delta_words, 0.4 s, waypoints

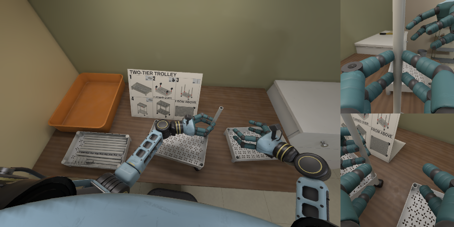R 309 504 256, -39 50 77, 89 -1 45, 70, tips 19 -43 131, 19 43 131, -19 43 131, -19 -43 131. L 187 535 304, 99 -3 11, 11 0 -99, 7, tips 19 12 129, 19 -11 129, -19 -11 130, -19 13 130. Base. Head 8 56. Camera 749, 0 83 56, 100 0 0

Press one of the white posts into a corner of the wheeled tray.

R away 1 close 1t500500500i500500500m500500500r500500500 L left 1 down 20 tipaway 0 close 7t500482491i500529481m500530481r500469480
